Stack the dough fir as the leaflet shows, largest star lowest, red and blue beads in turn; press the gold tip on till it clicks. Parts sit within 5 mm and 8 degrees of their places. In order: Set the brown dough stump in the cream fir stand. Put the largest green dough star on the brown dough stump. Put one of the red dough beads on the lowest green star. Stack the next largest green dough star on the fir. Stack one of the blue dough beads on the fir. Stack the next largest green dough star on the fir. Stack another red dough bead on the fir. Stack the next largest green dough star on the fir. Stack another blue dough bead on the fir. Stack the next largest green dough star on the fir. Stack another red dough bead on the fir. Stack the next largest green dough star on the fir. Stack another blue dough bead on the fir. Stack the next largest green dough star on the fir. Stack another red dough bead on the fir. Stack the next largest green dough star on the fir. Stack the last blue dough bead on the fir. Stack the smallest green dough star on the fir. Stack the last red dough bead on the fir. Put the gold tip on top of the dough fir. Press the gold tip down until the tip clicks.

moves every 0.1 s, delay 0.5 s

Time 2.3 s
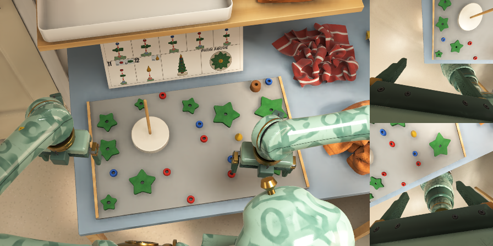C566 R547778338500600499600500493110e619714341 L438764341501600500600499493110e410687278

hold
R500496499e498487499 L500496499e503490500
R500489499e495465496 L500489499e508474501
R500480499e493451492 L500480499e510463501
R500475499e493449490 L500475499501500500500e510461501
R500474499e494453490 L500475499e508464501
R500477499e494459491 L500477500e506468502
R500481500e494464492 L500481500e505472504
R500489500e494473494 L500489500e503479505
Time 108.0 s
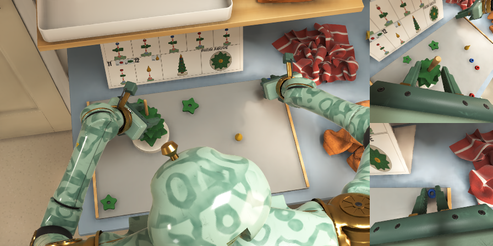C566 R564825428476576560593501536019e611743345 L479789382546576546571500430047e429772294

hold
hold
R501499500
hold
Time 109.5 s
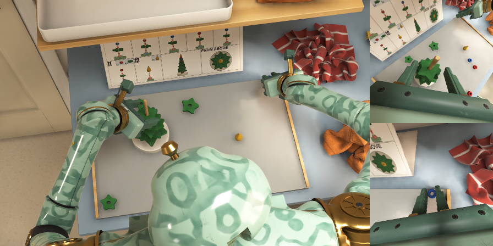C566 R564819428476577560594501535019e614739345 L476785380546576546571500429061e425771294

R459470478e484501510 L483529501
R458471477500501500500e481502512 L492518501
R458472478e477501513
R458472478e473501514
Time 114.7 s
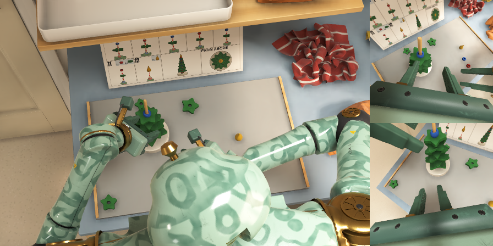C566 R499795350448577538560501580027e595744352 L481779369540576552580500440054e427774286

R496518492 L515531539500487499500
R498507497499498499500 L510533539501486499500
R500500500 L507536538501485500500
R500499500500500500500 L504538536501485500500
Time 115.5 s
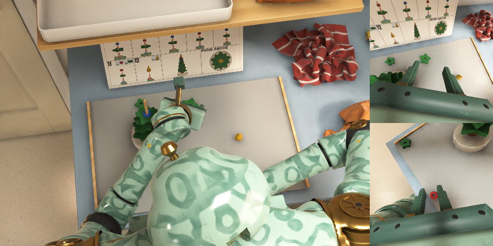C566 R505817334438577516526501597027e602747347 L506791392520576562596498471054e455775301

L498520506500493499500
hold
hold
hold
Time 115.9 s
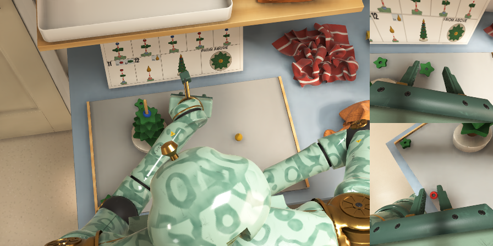C566 R505817334438577516526501597027e602747347 L507809405505576564600499494054e464770309

hold
hold
L499501499
hold
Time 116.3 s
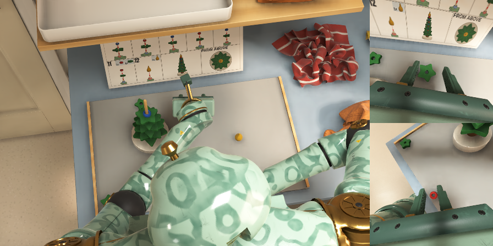C566 R505817334438577516526501597027e602747347 L507815408500576565600498503054e468768312

hold
L500500500
hold
hold
L500512500500499500500
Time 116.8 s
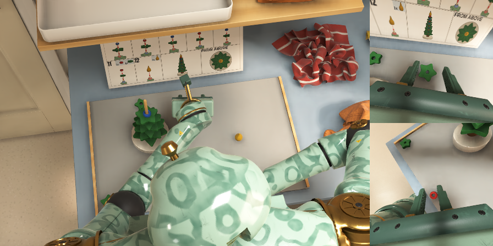C566 R505817334438577516526501597027e602747347 L507816408500576565600498503054e468768312

L500523500
L500522500
L500515500
L500508499
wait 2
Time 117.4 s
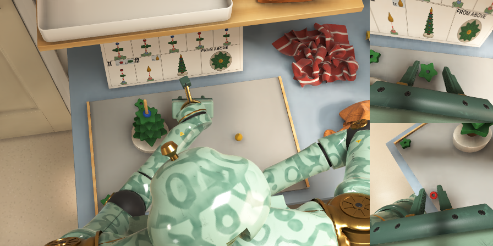C566 R505817334438577516526501597027e602747347 L507820408499577564600498504054e469768312

L499499500500500500497
hold
hold
L500500499500500500497
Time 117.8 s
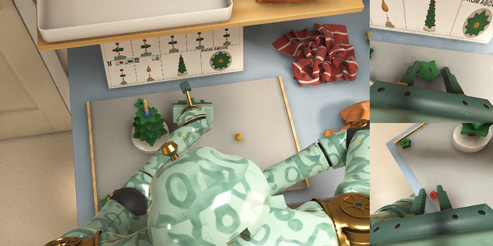C566 R505817334438577516526501597027e602747347 L507825408499576565600498504054e470767313

hold
L500500500500500500497
hold
hold
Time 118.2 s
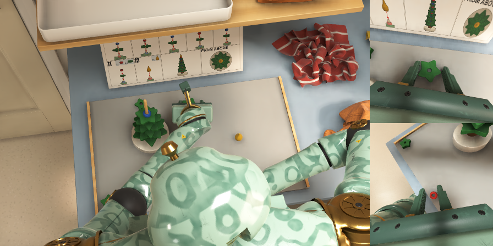C566 R505817334438577516526501597027e602747347 L507825408499576564600498504051e469767313

L500499499500500500496
L500499499500500500509
L500500500500500500497
L500500500501500500496
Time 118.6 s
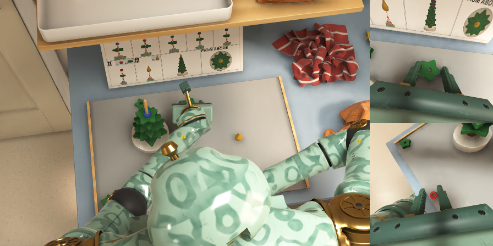C566 R505817334438577516526501597027e602747347 L507825408499576564600498504047e469767313

L500500500500500500509
L500500500500500500497
hold
hold
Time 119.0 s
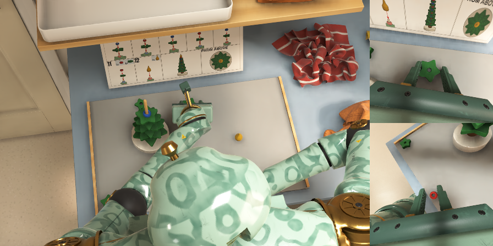C566 R505817334438577516526501597027e602747347 L507825408499577564600498504046e469767313

L500500499500500500496
L500500499500500500509
hold
L500499500500500500497
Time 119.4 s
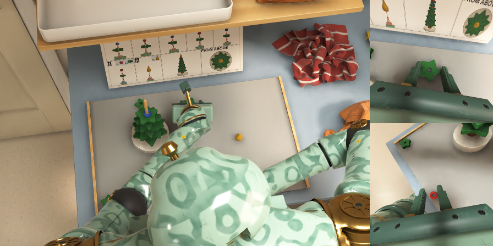C566 R505817334438577516526501597027e602747347 L507825408499576565600498504044e469767313

L500499500500500500509
hold
hold
hold
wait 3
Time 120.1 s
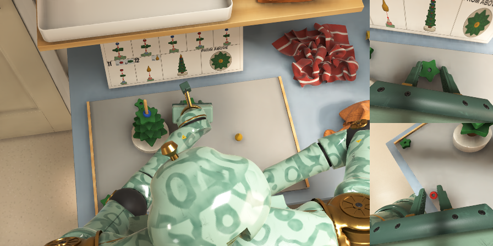C566 R505817334438577516526501597027e602747347 L507825408499576565600498504043e469767313

hold
L501499500
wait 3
R500512499500494500500
R500523499500489500500
R500523499500492500500
R500515500500497500500
R501508499
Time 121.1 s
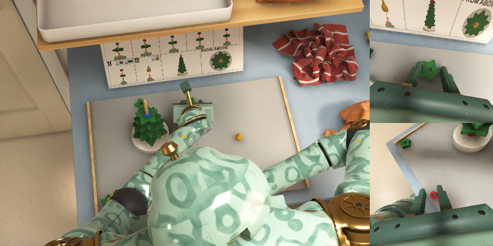C566 R505817334438577516526501597027e602747347 L507825408499576565600498504043e470767313

hold
R500500499
R500500500500500500497
R500500500500500500496e497498503
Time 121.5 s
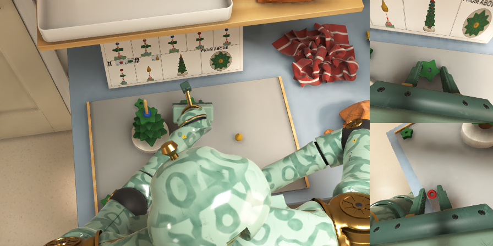C566 R505825334437577510516501599027e600747348 L507825408499576565600498504043e470767313

R500500500e497498503
R499500499500500500497e498499501
Re499500500
hold
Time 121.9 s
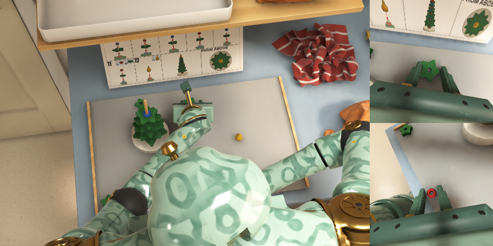C566 R505826334437577509516501599026e600748347 L507825408499576565600498504043e470767313

R500500500
hold
hold
L500492499
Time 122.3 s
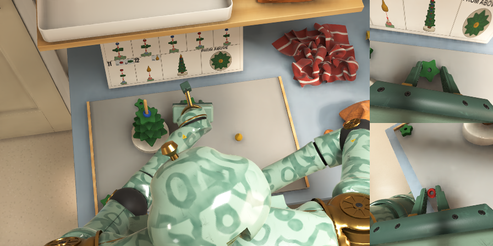C566 R505826334436577509516501599020e600748348 L507825408499576565600498504043e470767313

L500483499e495502498
L500472498500502500500e492504496
L499463496500503500500e492506493
L496457494500504500500e492507491
L492454492500504500500e492506492
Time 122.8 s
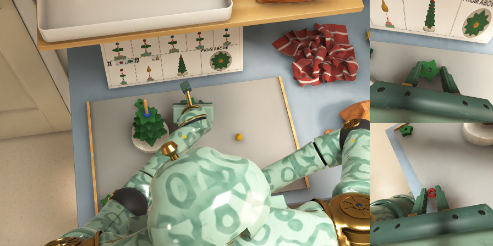C566 R505826334436577509516501599020e599748348 L507825408499576565600498504043e470766313

L489453492500504501500
L487454491500504501500
L485454490500504500500
L483455490500503500500
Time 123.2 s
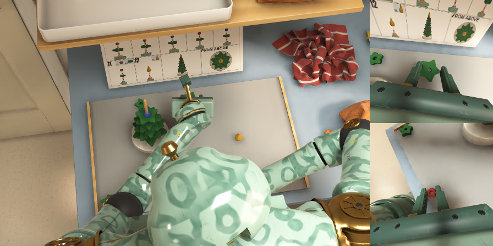C566 R505826334436577509516501599020e599747348 L507812406501576565600498500043e467768311

L482455489499503501500e501500501
L481456488499503501500
L478458486500503500500
L475463482500502500500
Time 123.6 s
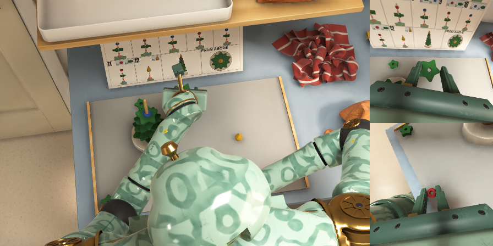C566 R505826334436577509516501599020e599747348 L502792402505576565600498494043e464771307

L471473476e496503494
L469485473500501501500e484507490
L473496475500502501500e483509486
L481504482
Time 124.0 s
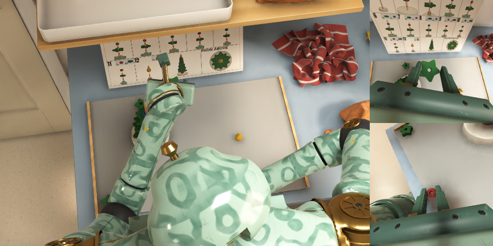C566 R505826334436577509516501599020e599748348 L495775398508576564599499489043e464771307

L490505490
hold
hold
hold
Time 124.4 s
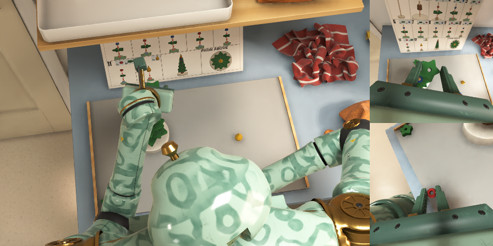C566 R505826334436577509516501599020e599747348 L482763387510575565599499486043e462773304

L500502500
L499504500500500499500
L499506500
L500508500
L500512499
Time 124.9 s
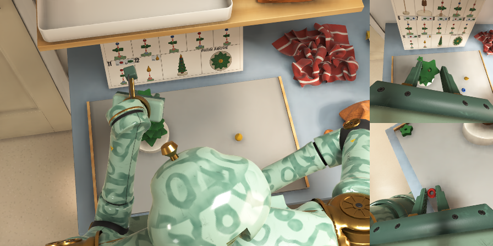C566 R505826334436577509516501599020e599748348 L478764383510576565599500485043e459775300

L500516499
L500518500
L500518500
L500518499
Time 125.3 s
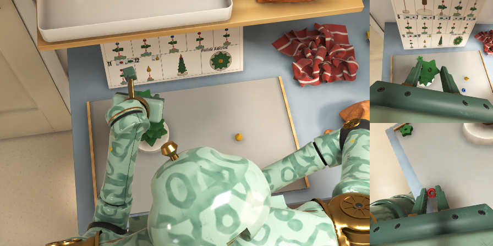C566 R505826334436577509516501599020e599748348 L478766383511576565599499485043e458776299

L500518500
L500519500
L500519499
L500512499
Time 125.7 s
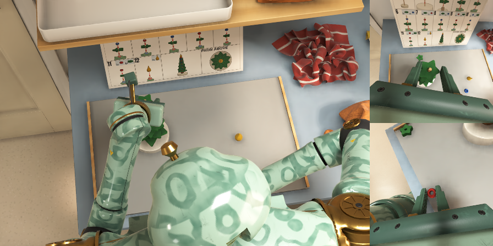C566 R505826334436577509516501599020e599748348 L478772383511576564599499485043e454777296

L500505500500500500511
L500501500
hold
hold
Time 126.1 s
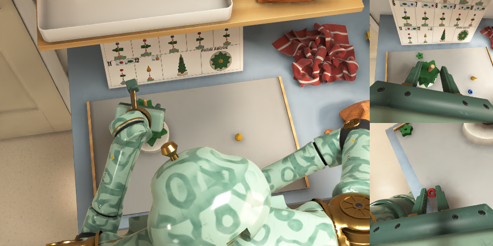C566 R505826334436577509516501599020e599748348 L478781383511576564599499485043e450778292

hold
hold
R500492500 L500492499
R499483501 L499486495500501500500
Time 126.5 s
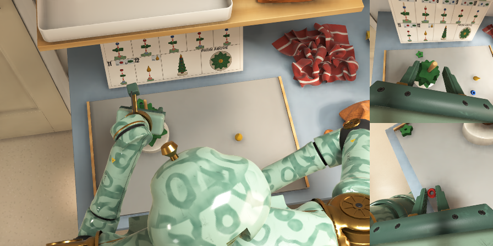C566 R505826334436577509516501599020e599748348 L478784383510576564599499485054e449778290

R496472506500501500500 L495489482500507500500
R492463511500502500500 L489497468500512500500
R487458518500503500500 L481507461500515500500
R485457523500503500500e489468521 L478516460500516500500
R484458527500502500497 L477522461500516500500
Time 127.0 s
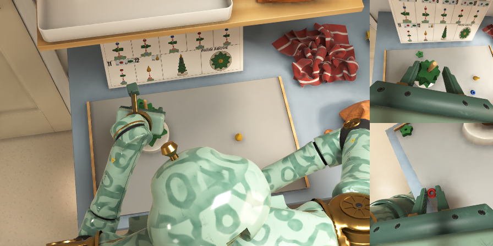C566 R505825334436577509516501599020e600747348 L478783383510576564599499485054e449778290

R483459529500501500509 L477525462499516500497
R483459529500501500500 L477526462499515500496
R483459529500501500497 L478527463500515500500
R482459529500500500509 L479529464500514500497
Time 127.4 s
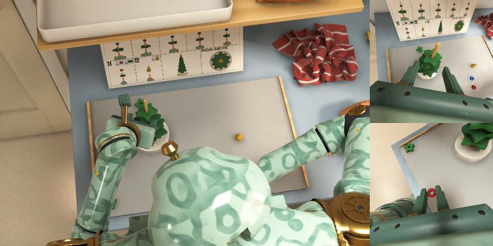C566 R503812337437577511518501598020e599739354 L475780374518576563596499474054e441779281

R481460530 L480530464500513500500
R481462532500499500500e480450506 L482532465500513500500e481474468
R480464532500498500500e477449503 L484533467500512500500e486478475
R478468534500497499500e473453500 L489531473500510500500e491485484
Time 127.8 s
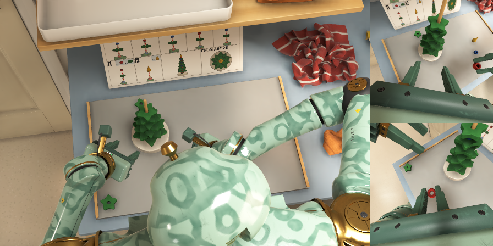C566 R495793351437577513521501598019e594723362 L464791355533576556586499450050e421773261

R477475536501497499500e471464498 L494526481500508500500
R480486532501498500500e475481498 L497516490
R485497524500499501500e482498500
R492500513500499501500e491504501 L501500499
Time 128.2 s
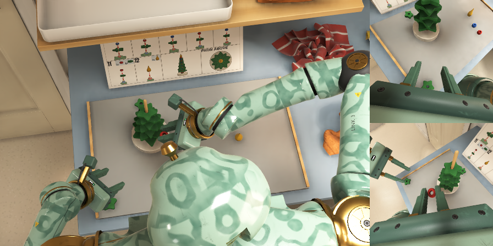C566 R487776364437577512521501598019e587703366 L456804340544576548574499433047e409761245

hold
hold
hold
hold
